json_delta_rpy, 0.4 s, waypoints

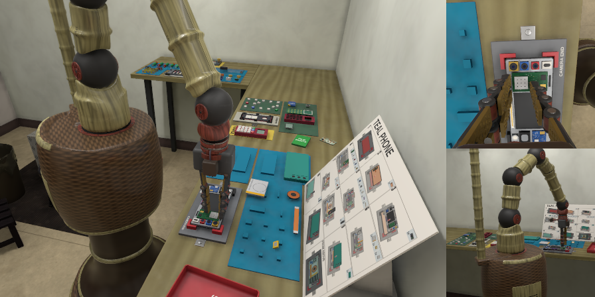R 207 -463 50, 0 -2 -100, -74 67 -1, 28. Camera -65 -991 577, 42 75 -51, 88 -48 2

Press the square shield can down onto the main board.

{"arm": {"position": {"x": 0.4, "y": -6.3, "z": -1.1}, "rotation": {"roll": -1.4, "pitch": -2.0, "yaw": 0.1}, "grip": 0.01}}
